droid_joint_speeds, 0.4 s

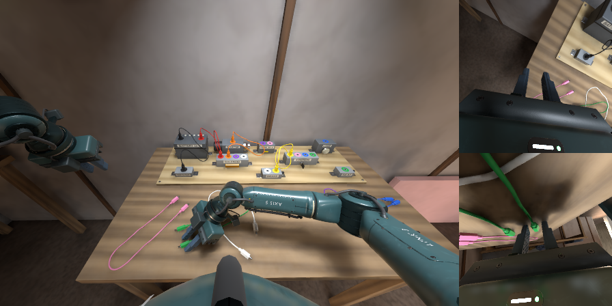R joints 57 17 -86 96 -90 53 -47, 315 126 16, -30 64 -71, -90 -43 0, 26. L joints 98 82 -88 122 -104 83 -126, 438 382 210, 41 11 -90, 26 -97 0, 26. Torso joints 393. Base. Head 0 38. Camera 115 0 513, 79 0 -62, 0 -100 0

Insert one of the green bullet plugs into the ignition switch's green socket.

[0.00, 0.00, 0.00, 0.00, 0.00, 0.00, -0.01, 1.00, 0.00, 0.00, 0.00, 0.00, 0.00, 0.00, 0.00, 0.76, 0.000, 0.000, 0.000, 0.000, 0.00, 0.00]
